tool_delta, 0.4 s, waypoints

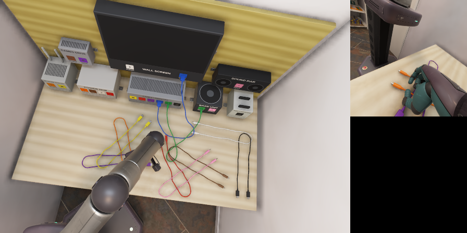R -68 1131 108, 8 97 -23, -94 0 -34, 6, tips 17 32 106, 18 63 108, 6 43 74, -10 40 66, -21 39 59. Base. Camera 1158, 10 94 32, 99 -11 0

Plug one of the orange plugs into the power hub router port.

R516500530500500500501t500500500i500500500m500500500r500500499l500499499 B500499500
